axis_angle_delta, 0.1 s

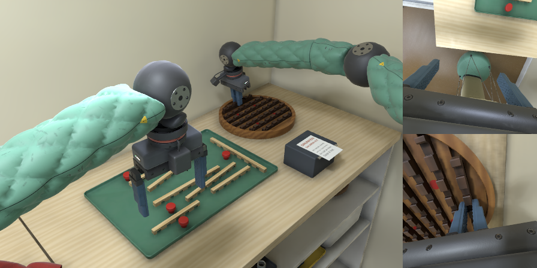R 1064 -450 42, 3 -18 -98, 99 13 0, 11. L 507 182 297, 0 0 -100, 0 -100 0, 110. Camera 32 442 769, 69 -48 -54, -59 -81 -4

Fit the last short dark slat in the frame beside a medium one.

right position: 0.0 0.0 -0.5; gripper: 0.0
